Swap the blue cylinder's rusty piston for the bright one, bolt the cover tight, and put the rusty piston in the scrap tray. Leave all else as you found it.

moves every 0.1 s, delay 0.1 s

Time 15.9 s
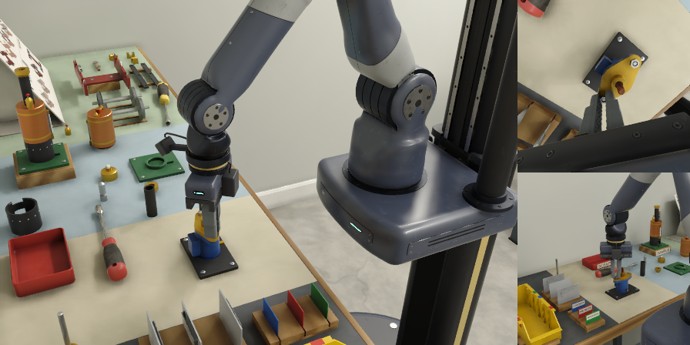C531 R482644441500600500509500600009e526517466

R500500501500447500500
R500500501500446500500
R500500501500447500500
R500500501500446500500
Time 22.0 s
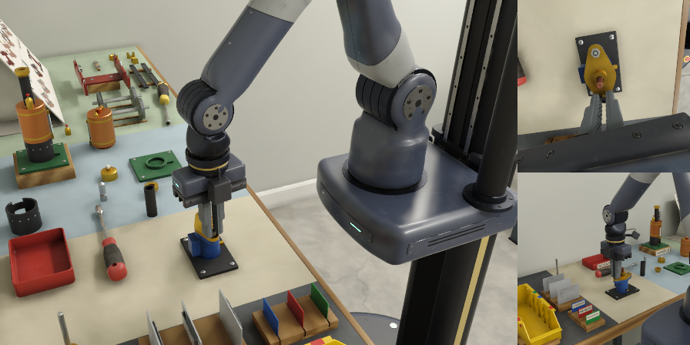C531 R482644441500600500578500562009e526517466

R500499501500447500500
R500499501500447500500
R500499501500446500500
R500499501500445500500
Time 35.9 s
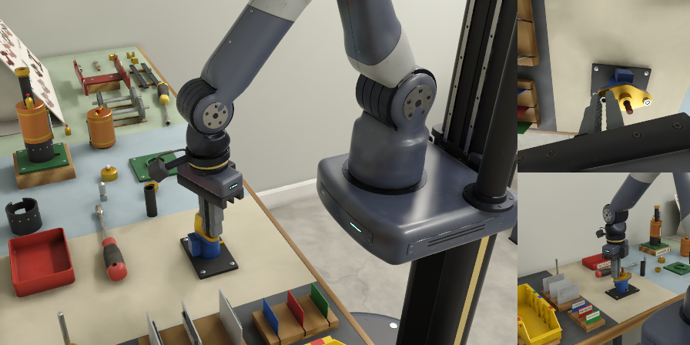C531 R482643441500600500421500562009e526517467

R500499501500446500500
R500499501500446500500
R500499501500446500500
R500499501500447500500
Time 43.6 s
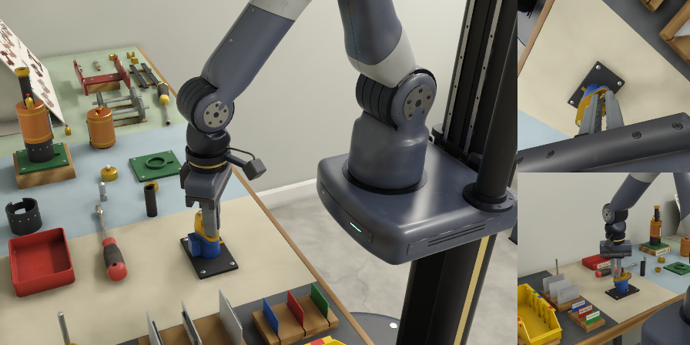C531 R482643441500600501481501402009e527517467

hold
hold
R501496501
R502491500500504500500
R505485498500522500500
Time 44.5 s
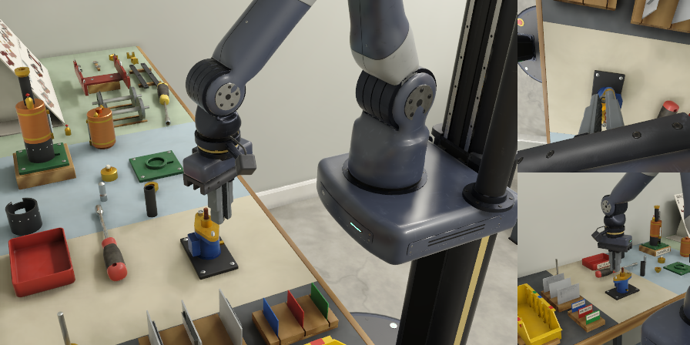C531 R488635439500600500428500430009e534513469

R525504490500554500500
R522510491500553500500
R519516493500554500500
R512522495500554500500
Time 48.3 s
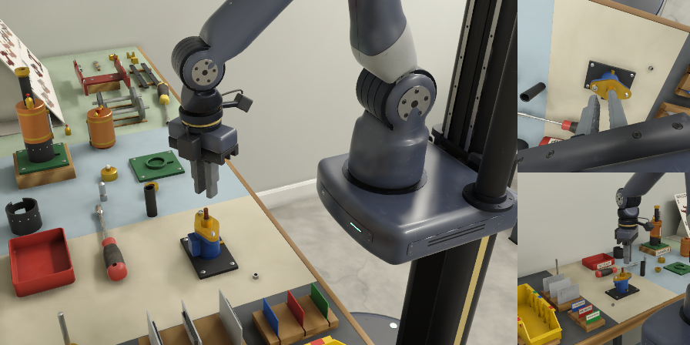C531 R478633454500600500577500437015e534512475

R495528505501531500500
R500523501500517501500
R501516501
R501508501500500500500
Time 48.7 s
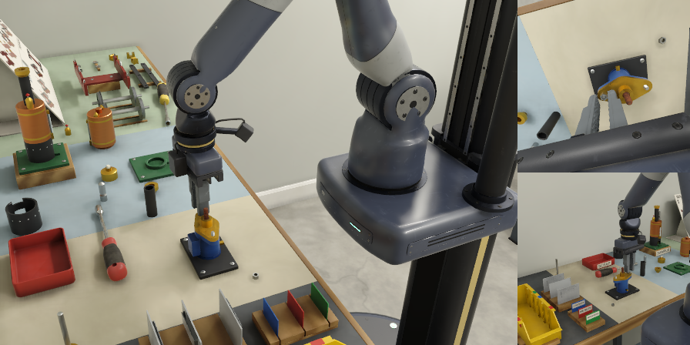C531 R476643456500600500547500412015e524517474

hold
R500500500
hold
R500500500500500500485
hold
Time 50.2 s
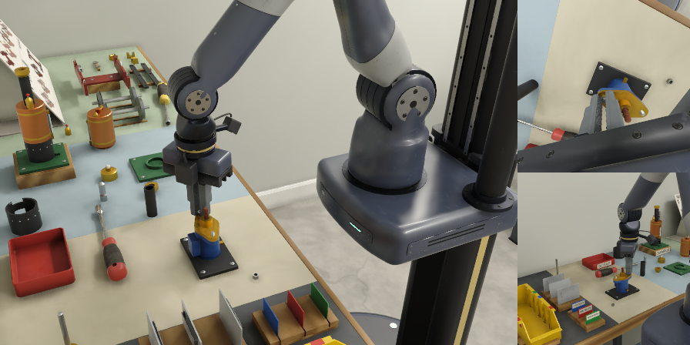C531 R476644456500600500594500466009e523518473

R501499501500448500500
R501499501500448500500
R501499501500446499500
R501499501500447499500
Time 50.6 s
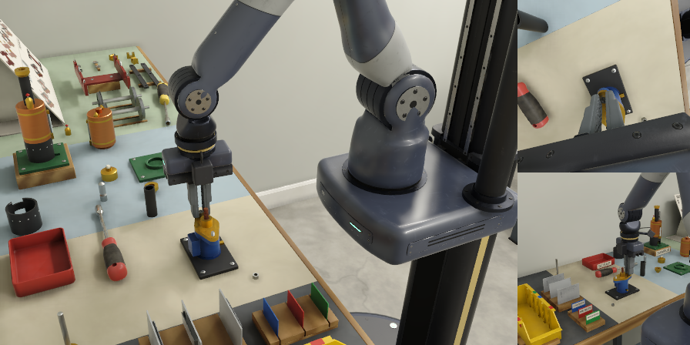C531 R476644456499600500590501543009e523517473

R501499501500447500500
R501499501500448500500
R501499501500447500500
R501499501500446500500
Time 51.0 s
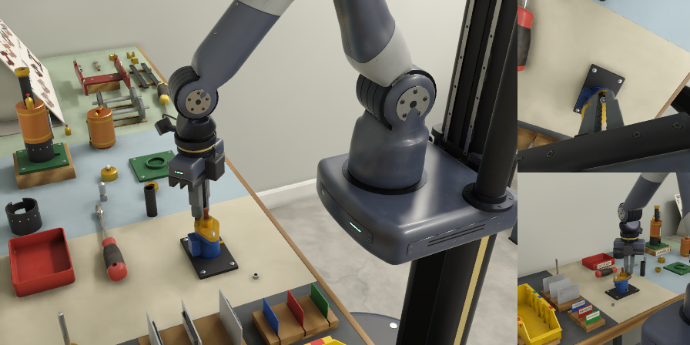C531 R476644456500600500533500594009e523517473

R501499501500446499500
R501499501500447499500
R501499501500447500500
R501499501500447500500
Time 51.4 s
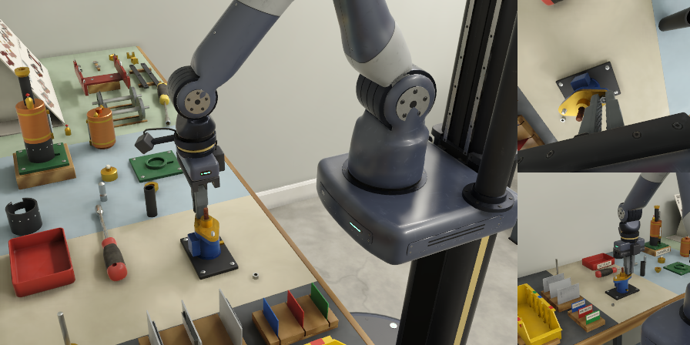C531 R476644455500600500455500589009e523518473

R501499501500448500500
R501499501500447500500
R501499501500447499500
R501499501500447499500
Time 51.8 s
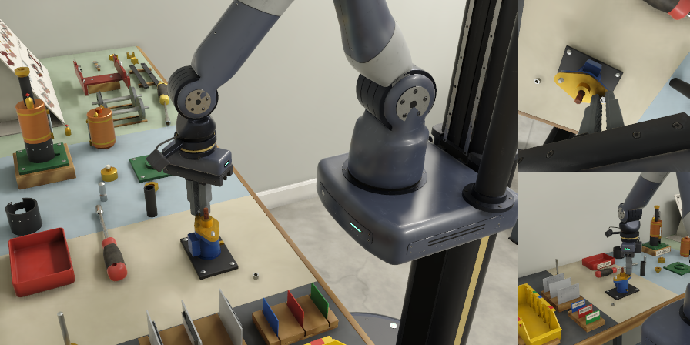C531 R476644455500600500405500530009e523517473

R501499501500446500500
R501499501499447500500
R501499501499447500500
R501499501500446500500
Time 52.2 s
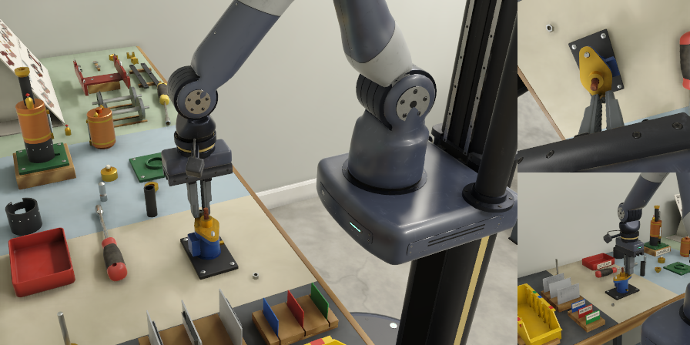C531 R476644455500600500412500453009e523517473

R501499501500446500500
R501499501500447500500
R501499501500447500500
R501499501500450500510
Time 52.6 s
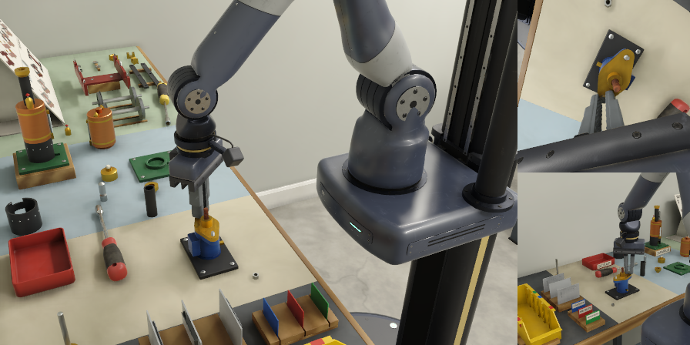C531 R476644455500600500472500404009e523517473

R501499501500469500507
R500499501500489500500
hold
R500500500500504500500
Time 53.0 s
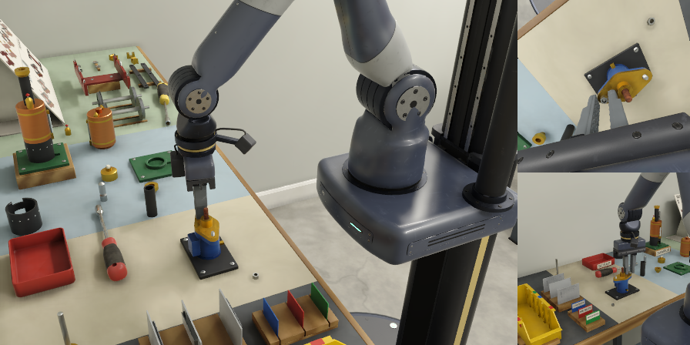C531 R476644456500600500519500402016e523517473

R501500500500523500500
R500499500500542500500
R500499501500551500500
R500500501500553500500
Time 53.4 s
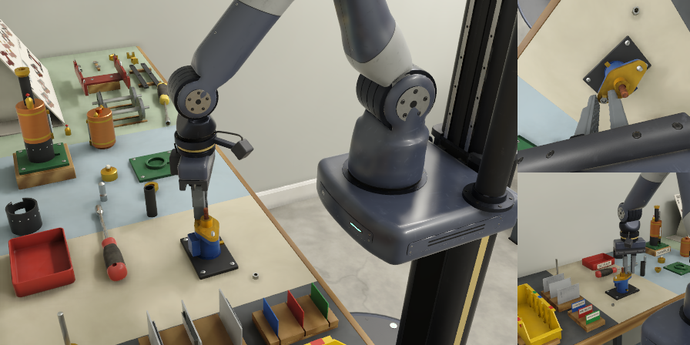C531 R476644456500600500487500401016e523517473

R501500501500554500500
R501499500500553500500
R500499500501554500500
R500500500501553500500
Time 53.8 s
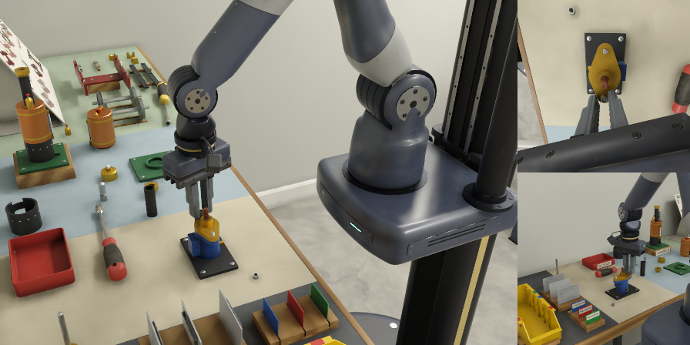C531 R476644456500600500419500441016e523517473

R500500501500554500500
R501500501500554500500
R501499501500554500500
R500499500501554500500
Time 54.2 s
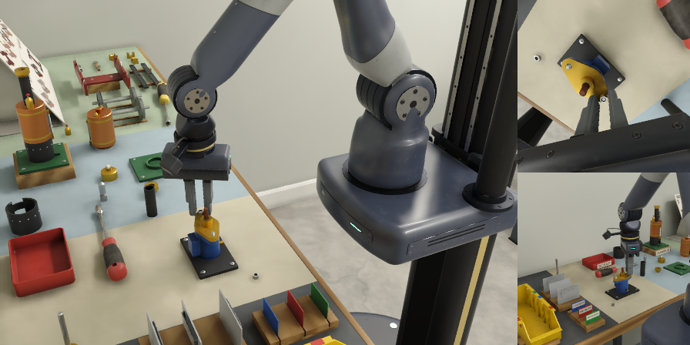C531 R476644456500600500401500517016e523517473

R500500500501554500500
R500500500500553500500
R501500501500554501500
R501499501500554501500
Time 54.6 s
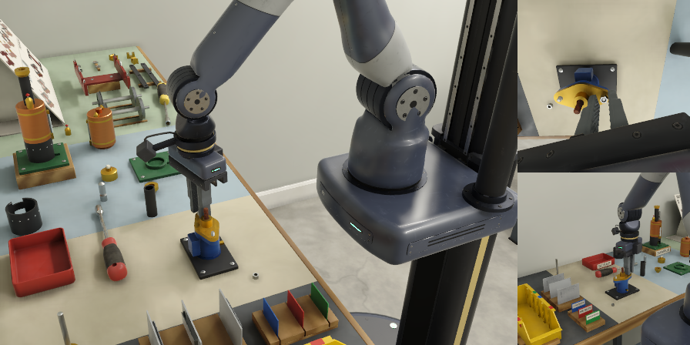C531 R476644455500600500444500583016e523518473

R500499500500554500500
R500500501500554500500
R500500501500554500500
R501499500500554500500
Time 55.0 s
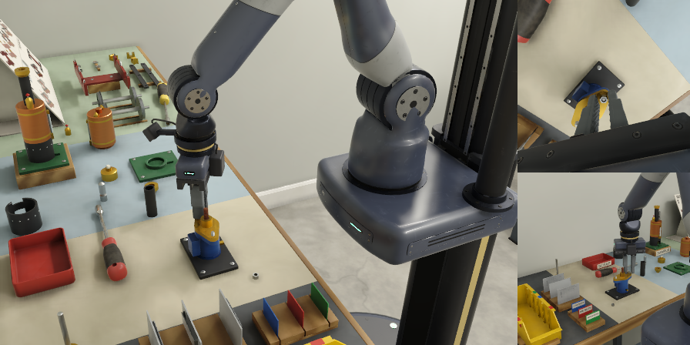C531 R476644456500600500520500598016e523517473

R501499500500553500500
R500500501500553500500
R500500501500554500500
R500500500500553500500
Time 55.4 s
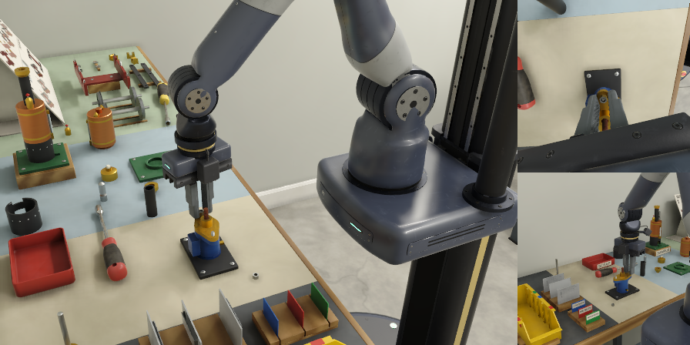C531 R476644456500600500585500552016e523517473

R501499500501553500500
R501499501501550500500
R500499501500532500500
R500500501
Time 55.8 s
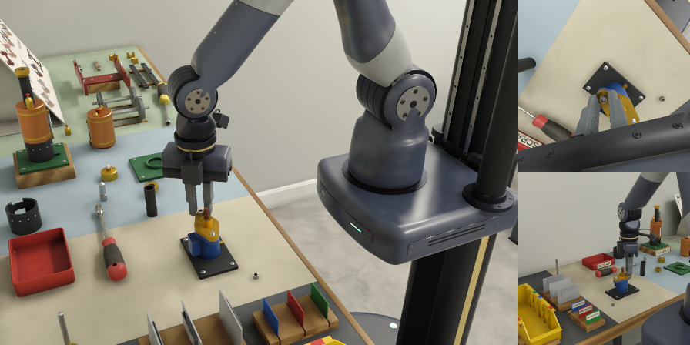C531 R476644456500600500597500477016e523517473

hold
R501500500500500500484
hold
hold
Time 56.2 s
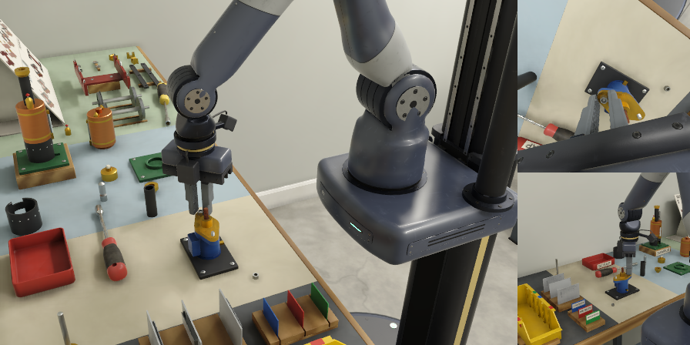C531 R476644456500600500594500467012e523517473

hold
hold
hold
R501499501500477500500
R501499500500455500500
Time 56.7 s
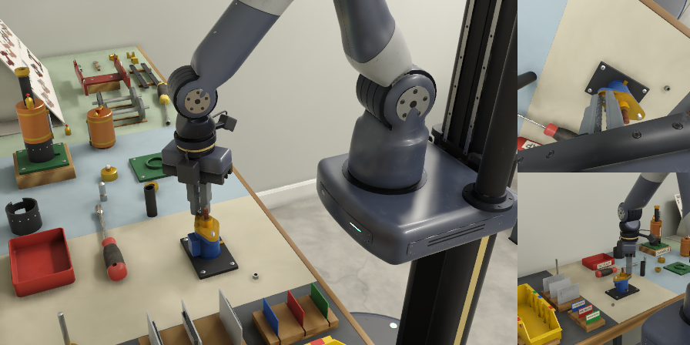C531 R476644456500600500596500471009e523517473

R501499500499447500500
R501499500499446500500
R501499500499446500500
R501499501500447500500
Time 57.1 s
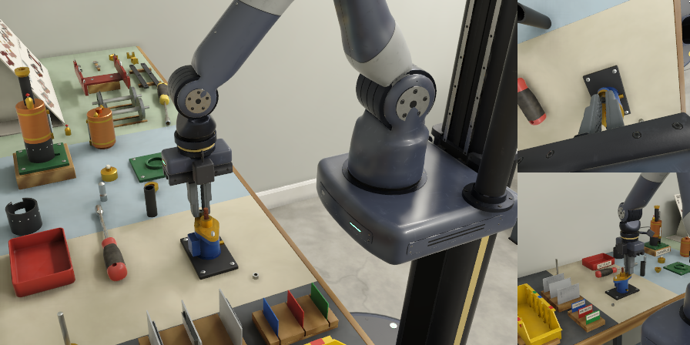C531 R476644456500600500588500548009e523517473

R501499501500447500500
R501499501500446499500
R501499501500446499500
R501499501500446500500
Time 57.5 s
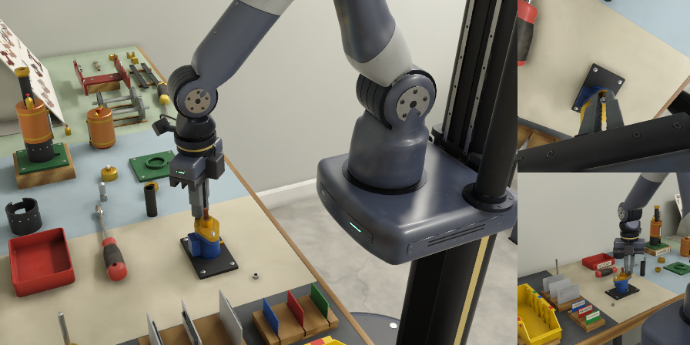C531 R476644456500600500527500596009e523517473

R501499501500446500500
R501499501500446500500
R501499501500445499500
R501499501500446499500
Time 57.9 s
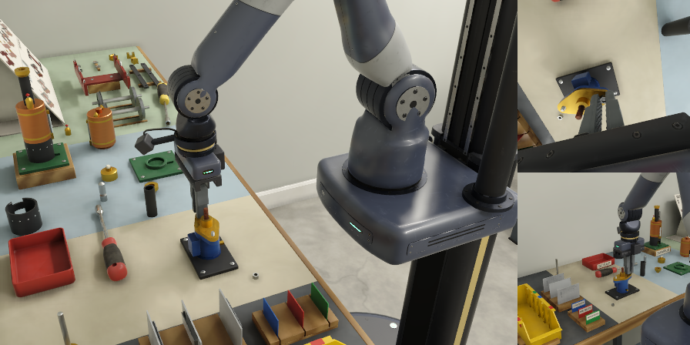C531 R476644455500600500449500586009e523517473

R501499501500446500500
R501499501500446500500
R501499501500447500500
R501499501500446500500
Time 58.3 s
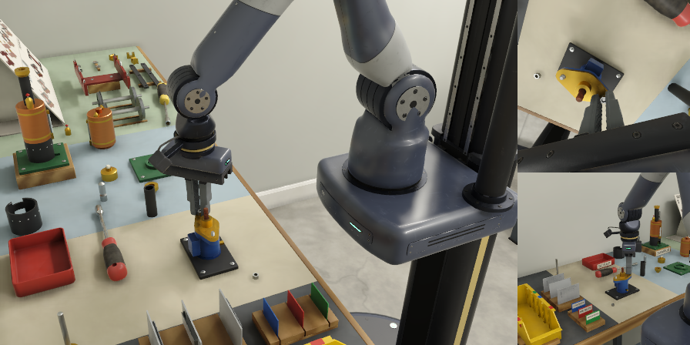C531 R476644455500600500402500522009e523517473

R501499501500447500500
R501499501500447500500
R501499501500447500500
R501499501500446499500
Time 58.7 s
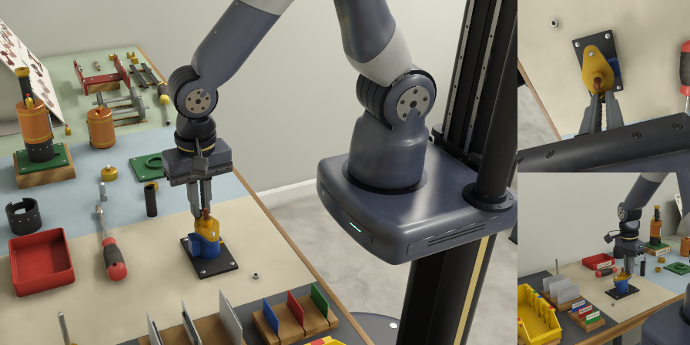C531 R476644455500600500416500445009e523517473

R501499501500447499500
R500499501499446500500
R500499501499446500500
R500499501500449500510
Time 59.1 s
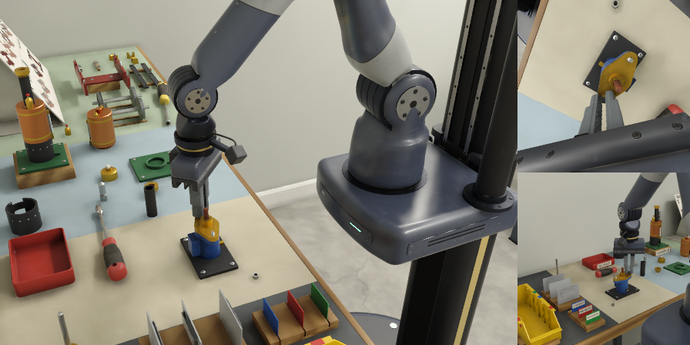C531 R476644455500600500481500402009e523517473

R500499501500468500507
hold
hold
R501500500500504500500
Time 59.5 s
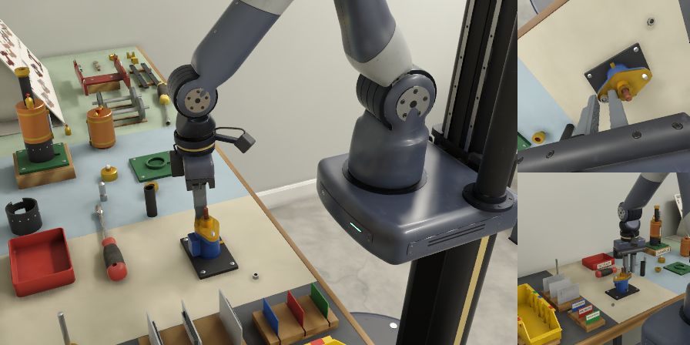C531 R476644456500600500519500402016e523517473

R501500500500522500500
R500500501500542500500
R500500501500552500500
R500500500500554500500
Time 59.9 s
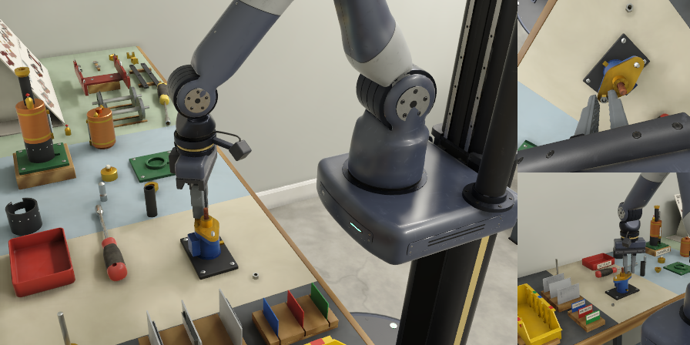C531 R476644456500600500478500403016e523517473

R501499500501554500500
R501499501501554500500
R500499501500554500500
R500500501500554500500
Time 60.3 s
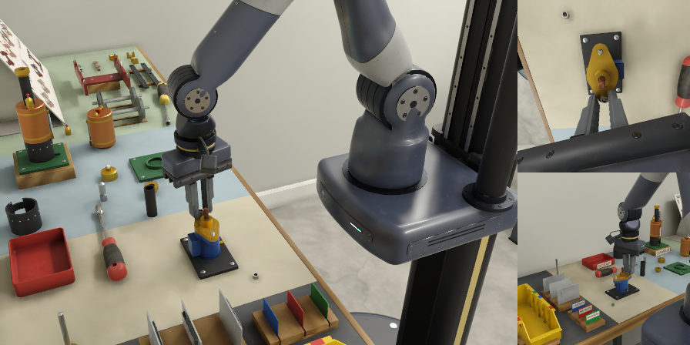C531 R476644456500600500414500449016e523517473

R500500500500554500500
R501500500501554500500
R501499500501555500500
R500499501500553500500
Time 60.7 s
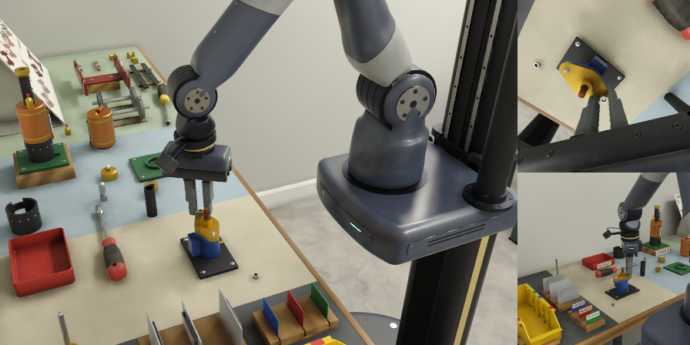C531 R476644456500600500404500527016e523517473

R500500501500554501500
R500500501500554500500
R501499500500553500500
R501499500500553500500
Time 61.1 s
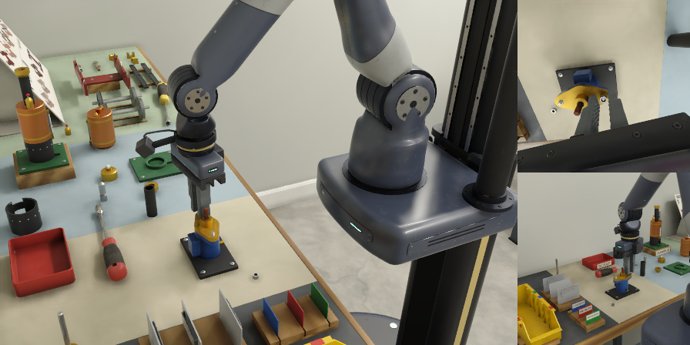C531 R476644456500600500452500588016e523517473

R500500500500554500500
R500500501500554500500
R500500501501554500500
R501499501501554500500
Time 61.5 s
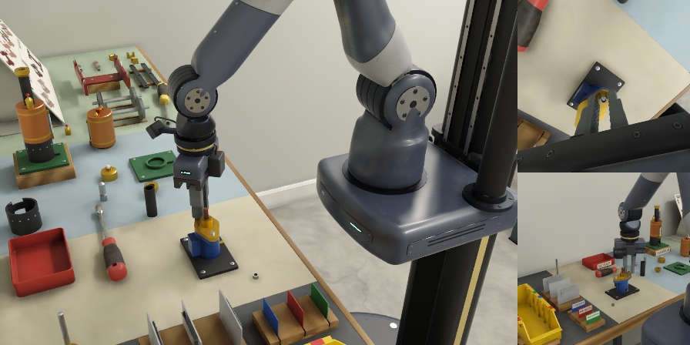C531 R476644456500600500531500595016e523517473

R501499500500553500500
R500500500500553500500
R500500501500554500500
R500500501500553501500
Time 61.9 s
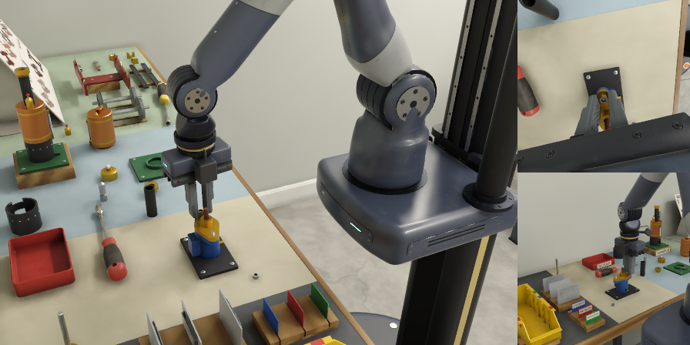C531 R476644456500600500590500544016e523517473

R501499501500554501500
R501499500500550500500
R501499500500531500500
R500500500500511500500
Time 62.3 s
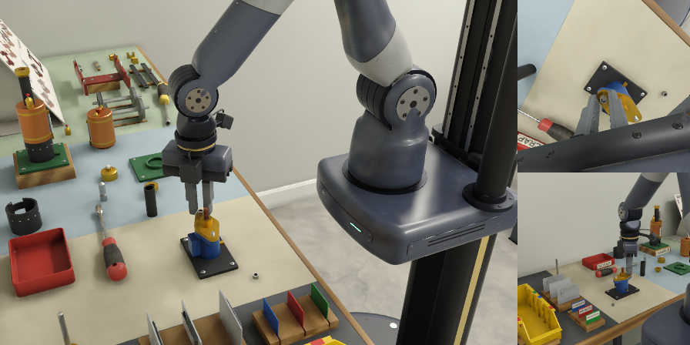C531 R476644456500600500596500472016e523517473

hold
R500500501500500500484
hold
hold
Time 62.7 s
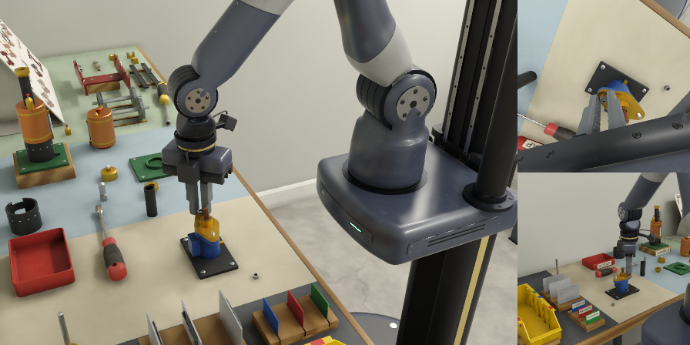C531 R476644456500600500595500467010e523517473

hold
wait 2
R501499501500478500500
R501499501500455500500
R501499501500447500500
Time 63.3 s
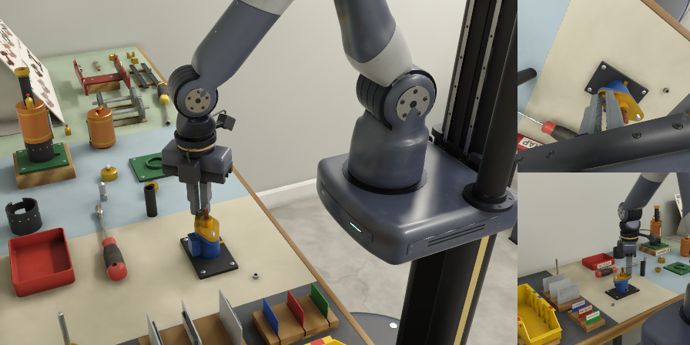C531 R476644456500600500598500480009e523517473

R501499501500447500500
R501499501500446500500
R501499501500446500500
R501499501500447499500
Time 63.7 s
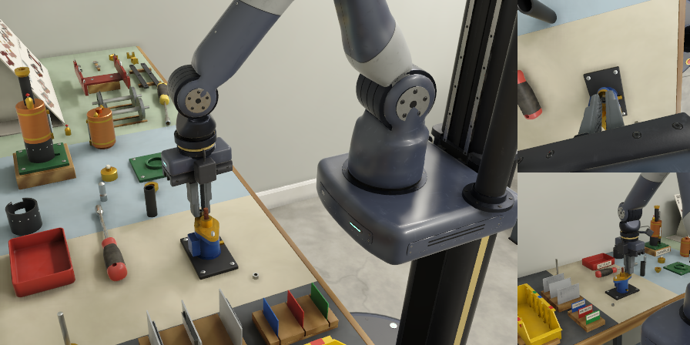C531 R476644456500600500583500556009e523517473

R501499501500446499500
R501499501500446500500
R501499501499445500500
R501499501500447499500
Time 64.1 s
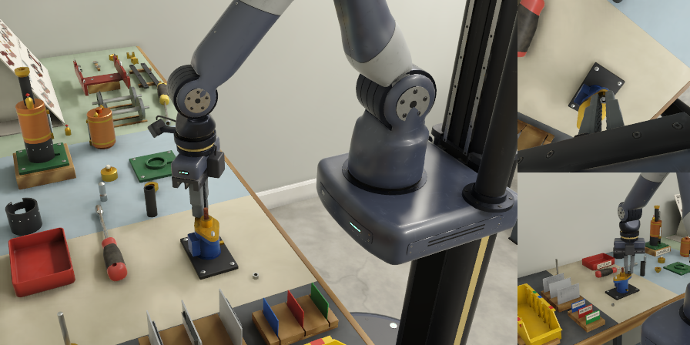C531 R476644456500600500516500599009e523517473

R501499501500447500500
R501499501500446500500
R501499501500446500500
R501499501500447500500
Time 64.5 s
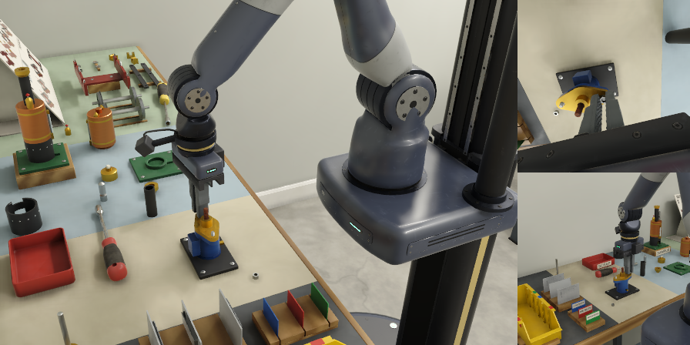C531 R476644455500600500440500580009e523517473

R501499501500446499500
R501499501500446499500
R501499501500446500500
R501499501500446500500
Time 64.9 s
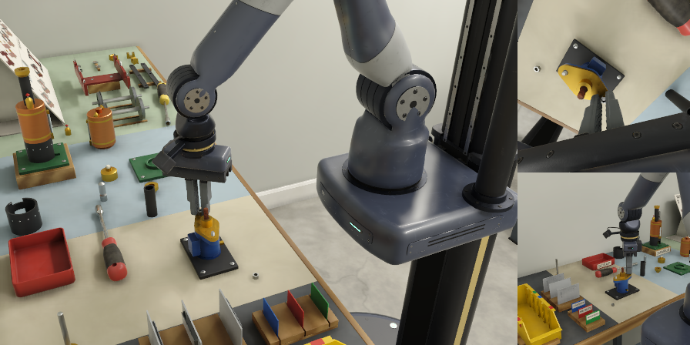C531 R476644455500600500401500513009e523517473

R501499501500446500500
R501499501499447500500
R501499501499447499500
R501499501500446500500
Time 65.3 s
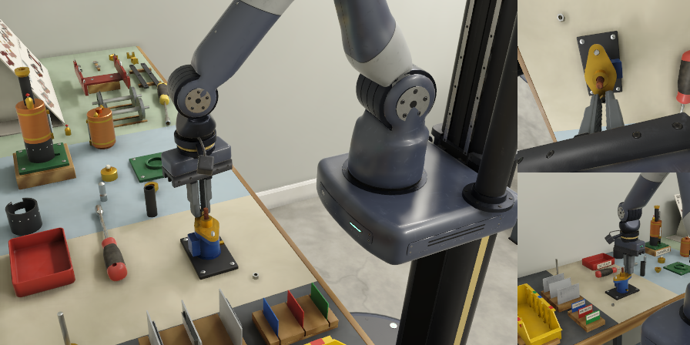C531 R476644455500600500422500437009e523517473

R501499501500446500500
R500499501500447500500
R500499501500450500510
R500499501500469500507
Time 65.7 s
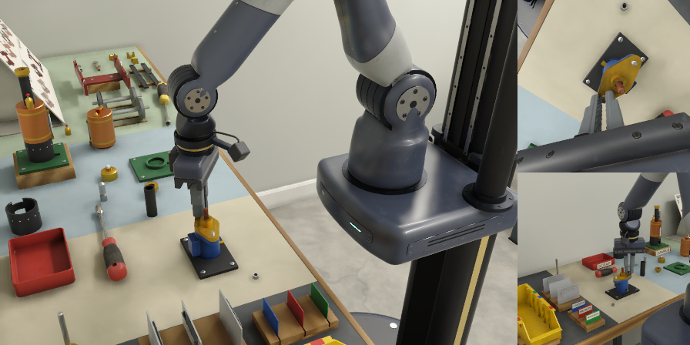C531 R476644455500600500491500400009e523517473

R500500501500488500500
hold
R501500500500504500500
R501499500500523500500
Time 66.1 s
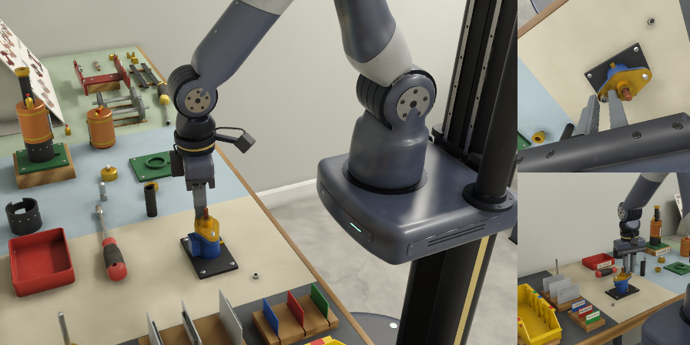C531 R476644456500600500520500402016e523517473

R500499500500543500500
R500499501500552500500
R501500501500554500500
R501500501500554500500
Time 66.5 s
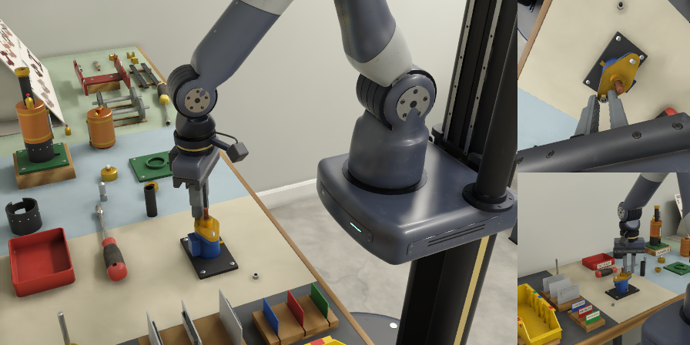C531 R476644456500600500468500405016e523517473

R500500500501554500500
R500499500501553500500
R500499500500553500500
R501500501500554500500
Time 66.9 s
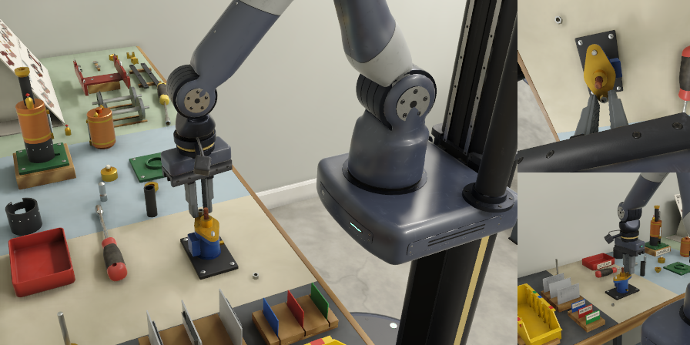C531 R476644455500600500409500458016e523517473

R501500501500554500500
R500500501501554500500
R500499500501554500500
R500499500500554500500
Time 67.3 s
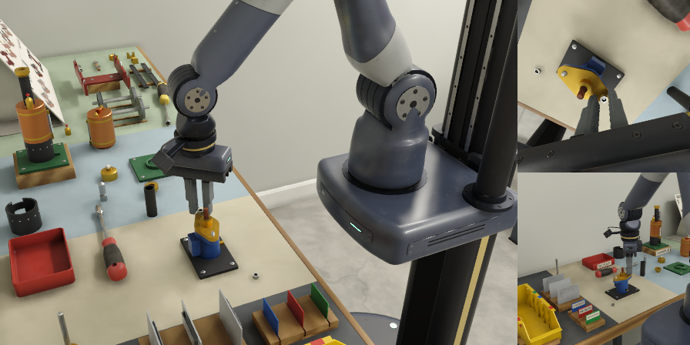C531 R476644456500600500407500536016e523517473

R501499501500553501500
R501500501500554501500
R500500500500554500500
R500500500500554500500
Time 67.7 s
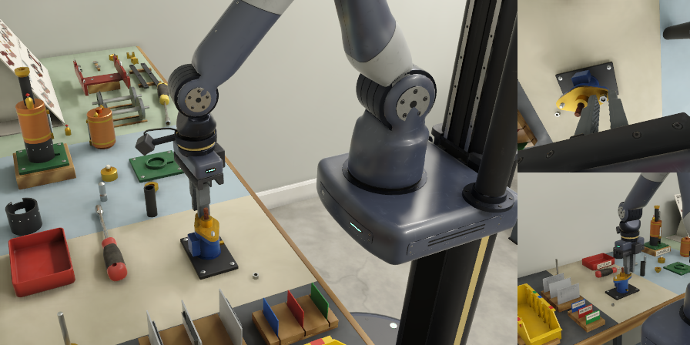C531 R476644456500600500462500592016e523517473

R500499501500553500500
R501499501500553500500
R500500501500554500500
R500500500500553500500
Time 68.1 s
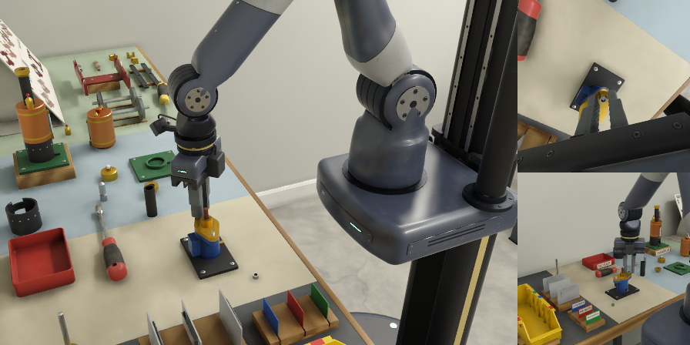C531 R476644456500600500540500591016e523517473

R500499500500553500500
R501499500500554500500
R501500501501554500500
R501500501501554500500
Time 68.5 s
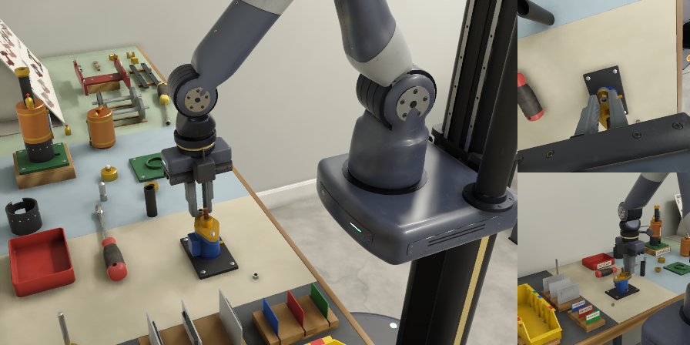C531 R476644456500600500594500535016e523517473

R500500500500549500500
R500499500500532500500
R500499501500512500500
hold
